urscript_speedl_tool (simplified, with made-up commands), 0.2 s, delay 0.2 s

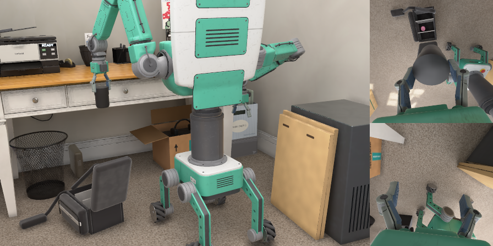R 328 572 2184, 0 100 0, 59 0 -81, 116. L -422 319 1804, 0 100 0, 72 0 70, 69. Base. Camera 1070, -1 27 96, 100 3 0

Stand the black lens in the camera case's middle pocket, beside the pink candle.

right: speedl(in_tool([0.000, 0.000, 0.000, 0.00, 0.00, 0.00]), a=5)
right: rq_move(0)
left: speedl(in_tool([0.000, 0.000, 0.000, 0.00, 0.00, 0.00]), a=5)
left: rq_move(122)
set_base([0.052, -0.024, -0.18])
